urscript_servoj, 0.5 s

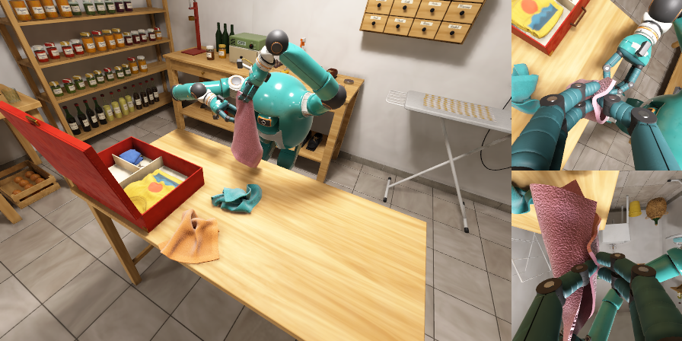R joints 95 69 -39 119 122 -44 -115, 449 18 215, -1 94 -34, -100 -1 1, 0, tips 0 -8 147, 12 7 147, -12 9 148. L joints 145 62 -64 74 -52 99 -87, 507 75 354, 1 -51 -86, -85 -46 26, 0, tips 0 5 145, 12 -4 146, -12 -4 147. Torso joints 331. Base. Camera 1251 550 714, -68 -37 -63, -51 86 5
servoj([1.6531, 1.2052, -0.6783, 2.0708, 2.1369, -0.7736, -2.0156]) # right
rq_move(255) # right
set_thumb([0.000, -0.008, 0.147]) # right
set_index([0.012, 0.007, 0.147]) # right
set_middle([-0.012, 0.009, 0.148]) # right
servoj([2.5243, 1.0869, -1.1105, 1.2981, -0.9040, 1.7253, -1.5239]) # left
rq_move(255) # left
set_thumb([0.000, 0.005, 0.145]) # left
set_index([0.012, -0.004, 0.146]) # left
set_middle([-0.012, -0.004, 0.147]) # left
set_torso([0.331])
set_base([0.000, 0.000, 0.0000])

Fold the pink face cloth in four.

servoj([1.6614, 1.2141, -0.6758, 2.0614, 2.1382, -0.7939, -2.0121]) # right
rq_move(254) # right
set_thumb([0.000, 0.022, 0.128]) # right
set_index([0.012, -0.017, 0.135]) # right
set_middle([-0.012, -0.016, 0.135]) # right
servoj([2.5442, 1.0816, -1.1468, 1.2841, -0.8998, 1.7472, -1.3562]) # left
set_thumb([0.000, -0.021, 0.129]) # left
set_index([0.012, 0.017, 0.135]) # left
set_middle([-0.012, 0.018, 0.134]) # left
